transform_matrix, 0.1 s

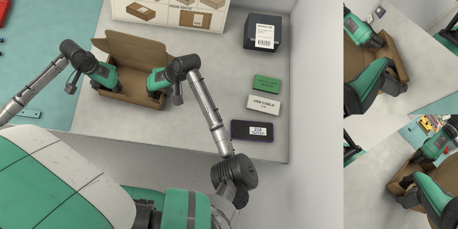R 479 -103 829, 3 -18 -98, -3 98 -18, 10, tips 17 34 123, 23 60 123, 6 58 122, -10 42 61, -21 40 55. L 471 96 825, 3 24 -97, 2 97 24, 33, tips 15 -23 124, 23 -71 125, 6 -71 125, -9 -40 66, -21 -39 59. Base. Camera 49 -169 1829, 34 2 -94, 14 -99 3
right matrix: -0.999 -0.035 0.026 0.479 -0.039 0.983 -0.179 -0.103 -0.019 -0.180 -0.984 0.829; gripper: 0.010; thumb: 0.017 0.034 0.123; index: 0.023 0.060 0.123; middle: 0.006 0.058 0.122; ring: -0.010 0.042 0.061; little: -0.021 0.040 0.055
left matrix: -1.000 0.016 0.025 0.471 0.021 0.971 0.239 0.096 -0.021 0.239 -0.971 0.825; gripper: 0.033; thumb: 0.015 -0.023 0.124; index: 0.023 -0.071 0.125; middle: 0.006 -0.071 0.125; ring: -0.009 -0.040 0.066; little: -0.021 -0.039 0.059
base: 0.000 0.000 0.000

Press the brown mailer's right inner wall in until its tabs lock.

right matrix: -0.999 -0.030 0.027 0.480 -0.035 0.984 -0.173 -0.107 -0.022 -0.174 -0.985 0.831; gripper: 0.000; thumb: 0.017 0.053 0.116; index: 0.022 0.054 0.122; middle: 0.006 0.053 0.120; ring: -0.010 0.042 0.059; little: -0.021 0.040 0.053
left matrix: -1.000 0.017 0.026 0.470 0.022 0.971 0.239 0.096 -0.021 0.240 -0.971 0.824; thumb: 0.015 -0.022 0.124; index: 0.024 -0.071 0.126; ring: -0.010 -0.041 0.066
